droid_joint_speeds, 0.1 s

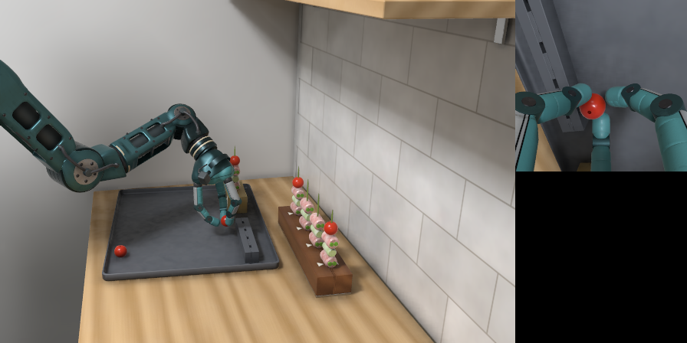R joints -31 29 78 -52 -93 -110, 549 141 49, 14 -18 -97, -64 74 -23, 20, tips 0 -20 152, 12 7 151, -19 11 153. Torso joints 722. Base. Camera 355 -980 587, 22 91 -35, 97 -24 1

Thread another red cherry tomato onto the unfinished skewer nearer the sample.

[0.23, -0.57, 0.97, 0.74, 0.81, -1.33, 0.96, 0.000, 0.000, 0.000, 0.000, 0.000, 0.000, 0.000, 0.000, 0.000, 0.000, 0.000, 0.000, 0.00]
